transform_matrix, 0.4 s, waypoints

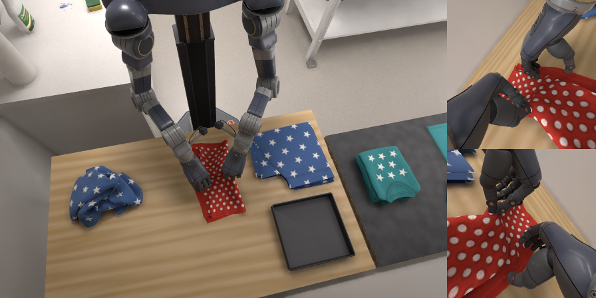R 455 -90 843, 1 1 -100, 91 41 1, 58, tips 15 10 125, 21 83 125, 4 83 125, -12 83 122, -27 85 109. L 460 14 868, -2 -8 -100, -81 58 -3, 0, tips 19 -41 124, 21 -51 126, 8 -50 125, -13 -47 122, -28 -49 109. Base. Camera 781 -87 1852, -39 10 -92, 22 97 1
right matrix: -0.412 0.911 0.012 0.455 0.911 0.412 0.010 -0.090 0.004 0.015 -1.000 0.843; gripper: 0.058; thumb: 0.015 0.010 0.125; index: 0.021 0.083 0.125; middle: 0.004 0.083 0.125; ring: -0.012 0.083 0.122; little: -0.027 0.085 0.109
left matrix: -0.580 -0.814 -0.022 0.460 -0.811 0.580 -0.079 0.014 0.077 -0.028 -0.997 0.868; gripper: 0.000; thumb: 0.019 -0.041 0.124; index: 0.021 -0.051 0.126; middle: 0.008 -0.050 0.125; ring: -0.013 -0.047 0.122; little: -0.028 -0.049 0.109
base: 0.000 0.000 0.000

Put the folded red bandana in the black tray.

right matrix: -0.413 0.911 0.012 0.455 0.911 0.412 0.010 -0.090 0.004 0.015 -1.000 0.812; little: -0.028 0.086 0.109
left thumb: 0.021 -0.078 0.102; index: 0.019 -0.027 0.114; middle: 0.005 -0.039 0.119
